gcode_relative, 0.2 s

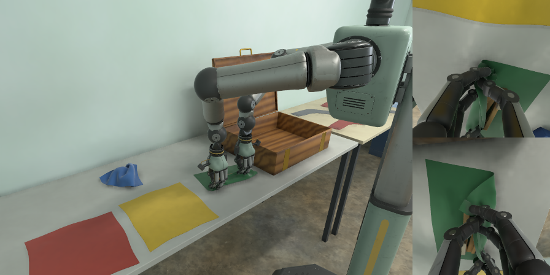R 446 26 40, 0 0 -100, -97 24 0, 0, tips 0 -3 145, 23 -12 140, 0 13 148, -23 -4 143. L 491 173 23, -1 -1 -100, 96 -28 -1, 0, tips 0 1 143, 23 7 140, 0 -13 150, -23 2 145. Base. Camera -56 1012 684, 53 -74 -41, -81 -59 2

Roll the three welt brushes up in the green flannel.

T1 G91 G1 X0.0 Y0.0 Z0.0 A0.0 B0.0 C0.0 S0.4
